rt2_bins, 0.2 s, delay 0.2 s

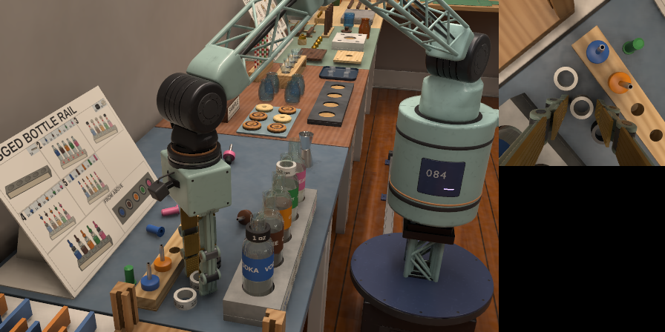R 918 -482 27, 0 0 -100, -71 -71 0, 53. Base. Camera 1703 -175 665, -87 -23 -44, -26 97 0

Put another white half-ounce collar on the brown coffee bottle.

0 128 128 128 128 128 128 215 128 128 128
